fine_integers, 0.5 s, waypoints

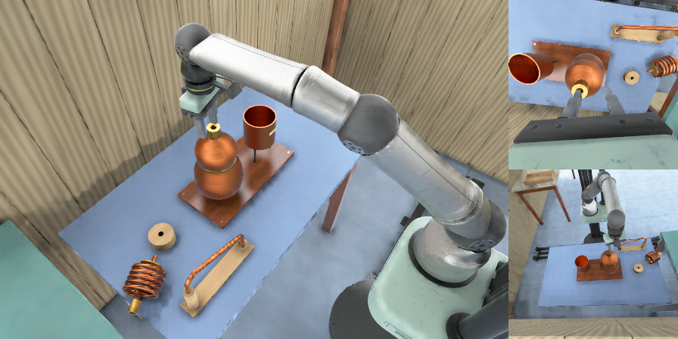R 650 173 1063, -1 -2 -100, -21 98 -2, 44. Camera 178 600 1672, 38 -50 -78, -79 -61 1
64955,17296,106307,3284,-31147,285,4357

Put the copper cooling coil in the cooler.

60391,30127,102653,10878,-29159,1980,4357
